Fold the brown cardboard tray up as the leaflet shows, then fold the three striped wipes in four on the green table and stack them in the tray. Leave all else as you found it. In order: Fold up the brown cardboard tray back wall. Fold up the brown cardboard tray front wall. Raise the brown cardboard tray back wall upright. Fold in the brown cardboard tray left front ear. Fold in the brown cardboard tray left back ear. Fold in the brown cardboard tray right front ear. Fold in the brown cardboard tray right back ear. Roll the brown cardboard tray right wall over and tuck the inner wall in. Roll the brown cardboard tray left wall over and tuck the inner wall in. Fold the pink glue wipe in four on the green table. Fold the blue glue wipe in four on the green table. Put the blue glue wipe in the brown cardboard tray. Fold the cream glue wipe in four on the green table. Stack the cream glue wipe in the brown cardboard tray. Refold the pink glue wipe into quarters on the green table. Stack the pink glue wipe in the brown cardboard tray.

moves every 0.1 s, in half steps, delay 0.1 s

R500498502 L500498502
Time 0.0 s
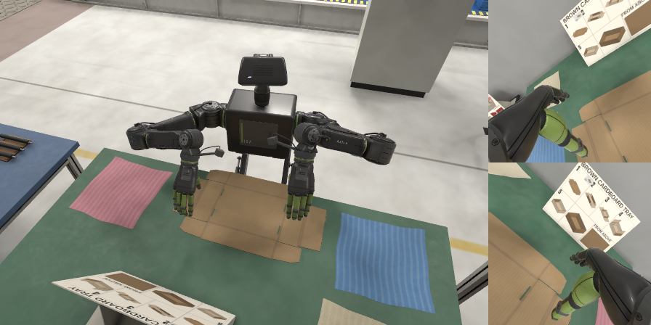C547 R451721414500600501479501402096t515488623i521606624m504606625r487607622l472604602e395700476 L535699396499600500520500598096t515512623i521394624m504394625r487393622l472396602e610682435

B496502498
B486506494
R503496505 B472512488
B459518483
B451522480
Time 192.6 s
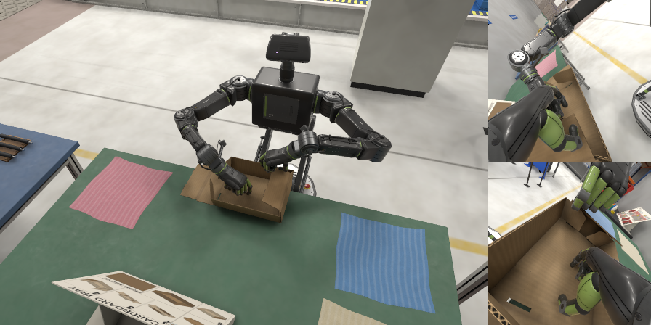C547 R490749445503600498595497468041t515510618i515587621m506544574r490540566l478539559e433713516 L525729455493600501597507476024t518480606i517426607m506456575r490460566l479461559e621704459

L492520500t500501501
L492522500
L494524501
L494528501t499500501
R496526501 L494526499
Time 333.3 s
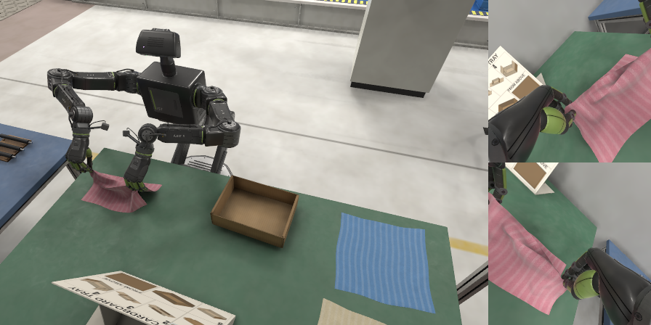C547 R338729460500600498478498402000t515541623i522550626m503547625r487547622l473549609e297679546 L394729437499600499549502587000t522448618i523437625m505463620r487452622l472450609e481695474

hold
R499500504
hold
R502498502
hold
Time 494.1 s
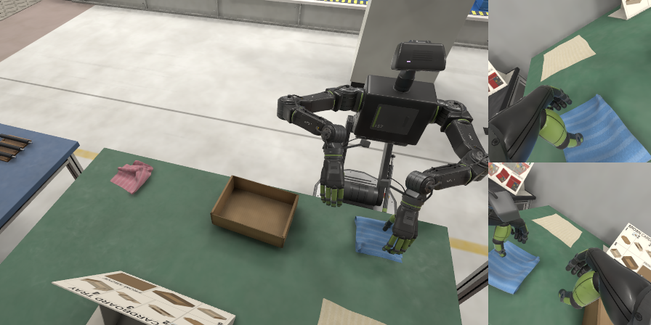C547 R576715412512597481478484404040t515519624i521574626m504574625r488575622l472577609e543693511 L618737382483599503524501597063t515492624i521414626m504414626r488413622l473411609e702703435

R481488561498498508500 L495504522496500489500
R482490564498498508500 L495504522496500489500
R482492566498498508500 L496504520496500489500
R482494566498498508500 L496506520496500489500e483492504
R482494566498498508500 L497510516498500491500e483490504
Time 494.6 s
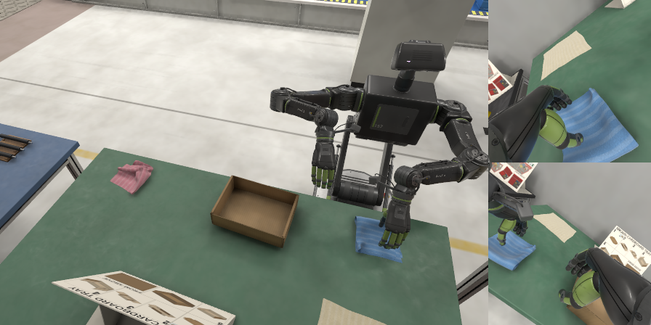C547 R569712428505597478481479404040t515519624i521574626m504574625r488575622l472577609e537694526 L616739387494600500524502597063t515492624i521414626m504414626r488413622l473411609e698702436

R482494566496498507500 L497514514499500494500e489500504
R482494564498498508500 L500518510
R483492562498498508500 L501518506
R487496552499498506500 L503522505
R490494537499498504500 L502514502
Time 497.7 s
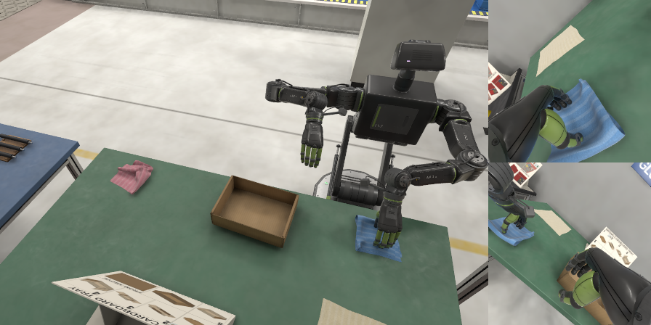C547 R562711450496597474486474404040t515519624i521574626m504574625r488575622l472577609e534699548 L616747392499600498525502597063t515492624i521414626m505413625r488413622l473411609e698705435

L514502530t500502500
L512502531500502500500m499500500
L512502531500502500500
L512502529502504500500t500502500
L512502529
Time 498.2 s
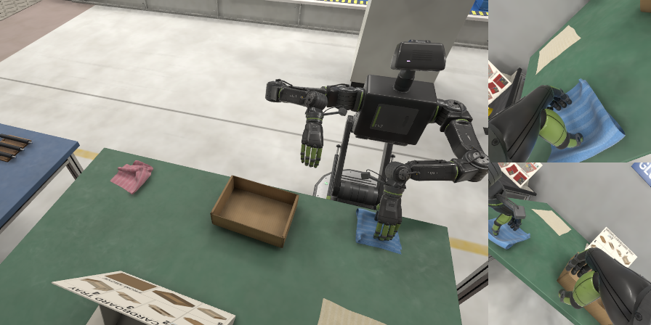C547 R562711451496597474486474404040t515519624i521574626m504574625r488575622l472577609e534699548 L618747400499600498527502596064t515492624i521414626m504413625r488413622l473411609e702705434

L514502530500502500500
L514502532m500501500
L512502531500502498500
L511502525t501502500
L508502518502502500500
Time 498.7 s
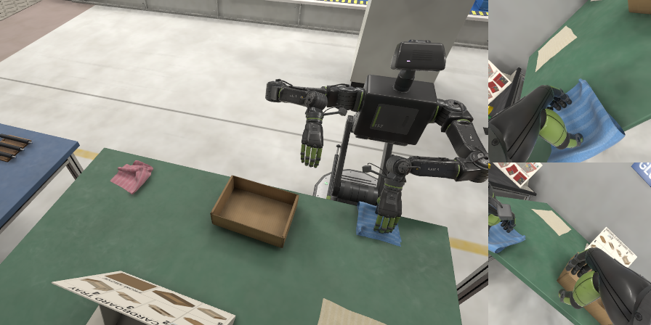C547 R562711451496597474486474404040t515519624i521574626m504574625r488575622l472577609e534699548 L621747407499600498529502596064t515493624i521414626m504413625r488413622l473411609e706705434

L506502511
hold
Lm500501500
hold
L502496500500500500500
L502486502498500500500m501501500
L503476505496500501500
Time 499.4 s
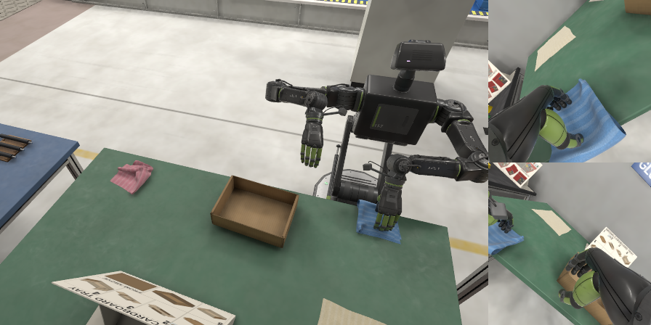C547 R562711451496597474486474404040t515519624i521574626m504574625r488575622l472577609e534699548 L621747409499600499530502596065t515494624i521414626m504414625r488413622l473411609e707705434

L506466510491502504500t500499500
L508460512484502507500m500499500
L509466516478502509500
L509476522473502513500
L511480525470502514500
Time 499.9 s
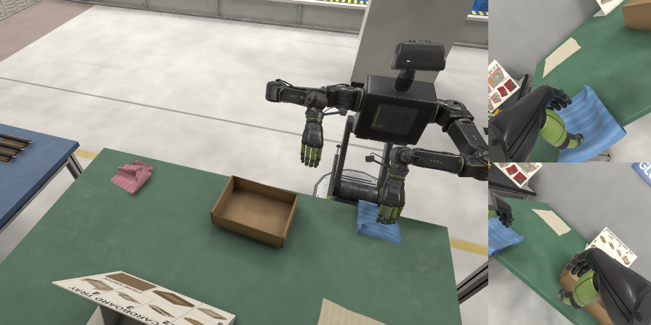C547 R562711451496597474486474404040t515519624i521574626m504574625r488575622l472577609e534699548 L622739411494599487531514594065t516493624i521414626m505414625r488413622l473411609e709702433

L511480523470502514500e516494499
L511480523473502513500
L511480523473502513500
L511484525471502512500
L511490527471502512500
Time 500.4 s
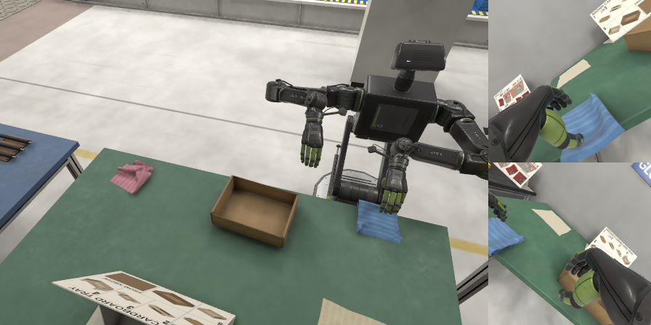C547 R562711451496597474486474404040t515519624i521574626m504574625r488575622l472577609e534699548 L624734416482590461529543586065t516493624i521414626m505413625r488413622l473411609e714702433

L512498531471500512500
L513506534471500512500e488510499
L513510535469500510500e484510499
L513510534469500510500e475514501
L513512534471500510500e473520500
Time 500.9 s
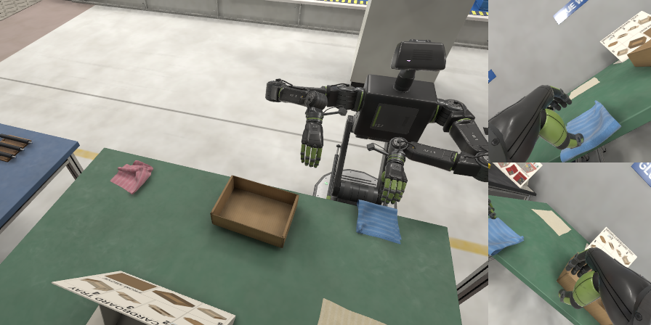C547 R562711450496597474486474404040t515519624i521574626m504574625r488575622l472577609e534699548 L627733423472573437523568569065t516493624i521414626m504413625r488413622l473411609e712704433

L513510534471500510500
L513516534469500510500e474548505
L511514533469500510500e498604510
L513530527469500510500e509620516
R504496501 L512544519469498512500l499499500e508600520
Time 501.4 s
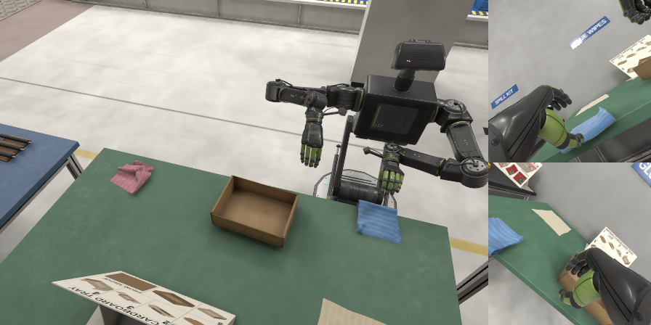C547 R562711451496597474486474404040t515519624i521574626m504574625r488575622l472577609e534699548 L629736432466550420516587547065t516493624i521414626m504413625r488413622l473411609e707718434

L509550516469498512500e505584524
L507552516469500510500e505574526
L503546507469500510500e505560524
L499536496471500510500e508548522
L498524491476502509500e507534516
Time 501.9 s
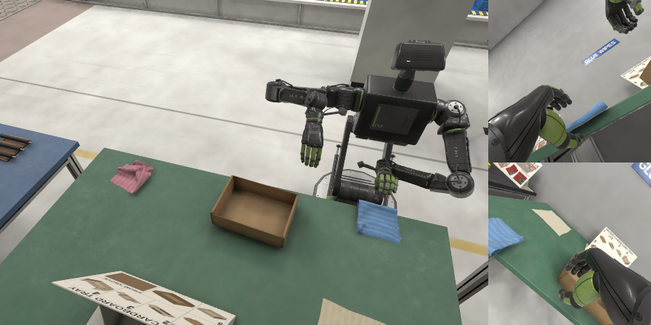C547 R562711451496597474486474404040t515519624i521574626m504574625r488575622l472577609e534699548 L631749435463521409507598520065t516493624i521414626m504413625r488413622l472411609e709740441

L498514489482502506500e506522511
L499506494491500502500
hold
L502498500
hold
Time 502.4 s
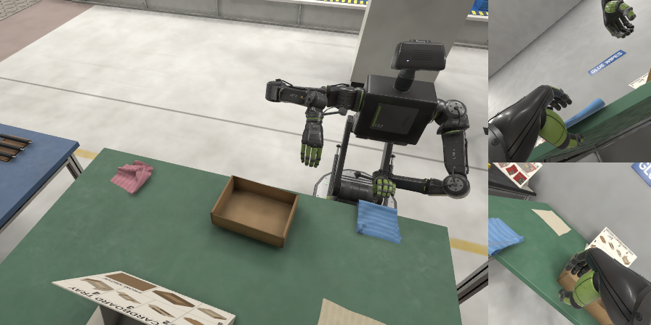C547 R562711451496597474486474404040t515519624i521574626m504574625r488575622l472577609e534699548 L630752433462507408503600506065t516493624i521414626m504413625r488413622l472411609e710745443

hold
hold
L502498498
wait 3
L500498498
L499496494498500502500e505508503
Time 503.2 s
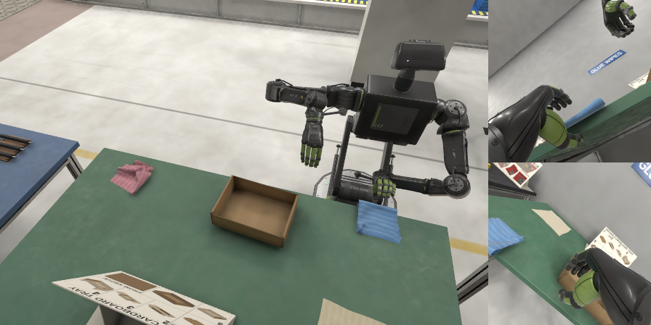C547 R562711451496597474486474404040t515519624i521574626m504574625r488575622l472577609e534699548 L630752433462507408503600507065t516493624i521414626m504413625r488413622l472411609e710745443

L498496491e507510504
L500496490e505508503
L498494489498500502500e503504503
L498496489e503504503
L500496492498500502500e503504503
